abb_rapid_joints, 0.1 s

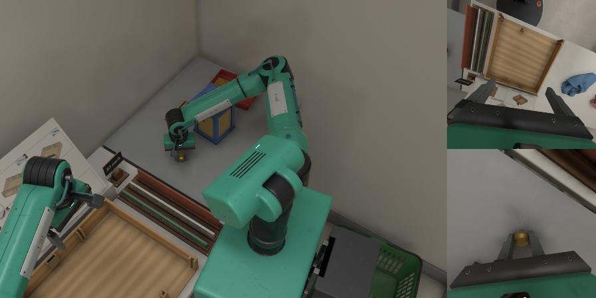R joints 85 68 -111 106 -99 67 -79, 511 -415 22, 0 -1 -100, 87 49 -1, 32. L joints 119 34 -91 107 -62 97 -106, 489 108 414, 0 0 -100, 0 100 0, 110. Torso joints 642. Base. Camera -16 390 1316, 24 -56 -79, -91 -41 1
T_ROB_R: MoveAbsJ [85.4,68.1,-110.6,105.8,-99.5,66.9,-79.2], vmax, fine, tool0;
T_ROB_R: g_MoveTo 31.5;
T_ROB_L: MoveAbsJ [119.2,34.1,-91.4,107.1,-62.4,97.0,-105.5], vmax, fine, tool0;
T_ROB_L: g_MoveTo 110.0;
Set_torso [642.5];
Set_base [0.0,0.0,0.0];

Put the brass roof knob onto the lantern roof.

T_ROB_R: MoveAbsJ [85.4,68.2,-110.6,105.8,-99.4,66.9,-79.4], vmax, fine, tool0;
T_ROB_R: g_MoveTo 19.0;
Set_base [0.1,0.0,0.0];
